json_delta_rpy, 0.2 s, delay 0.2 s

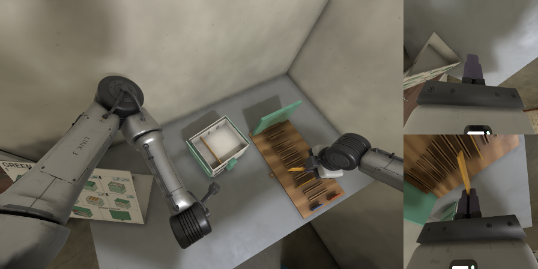R 475 -294 193, 0 0 -100, -95 -33 0, 2. L 223 70 199, 15 19 -97, -60 -77 -24, 0. Base. Head 17 66. Camera 217 18 816, 39 12 -91, 30 -95 0

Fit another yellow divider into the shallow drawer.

{"right": {"position": {"x": 3.5, "y": 45.8, "z": -0.1}, "rotation": {"roll": -0.2, "pitch": 0.0, "yaw": -6.6}, "grip": 0.00}}
